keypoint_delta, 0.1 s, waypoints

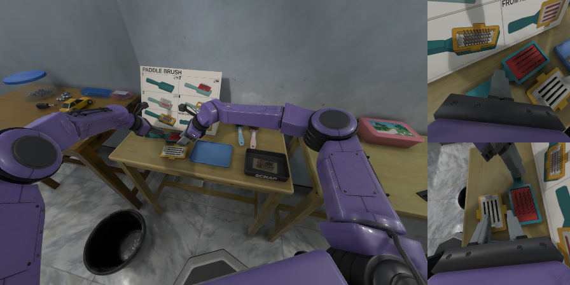R -141 444 451, -66 75 8, 11 -1 99, 36. L -269 477 539, 49 75 44, 65 1 -76, 0. Base. Head -12 46. Camera 510, 0 72 70, 100 0 0

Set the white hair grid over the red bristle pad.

R507504480499499498499500498 L502516501497504498496504498 B500500499 E501500
